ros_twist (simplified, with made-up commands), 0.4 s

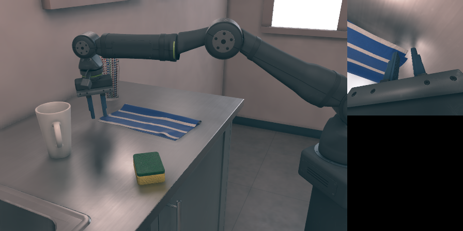R 379 684 30, 0 -6 -100, 5 100 -6, 27. Camera -647 786 446, 87 -30 -39, -33 -94 0

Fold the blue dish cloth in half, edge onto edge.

twist: {linear: {x: 0.006, y: 0.001, z: -0.035}, angular: {x: -0.02, y: 0.01, z: 0.00}}
gripper: {position: 0.027}
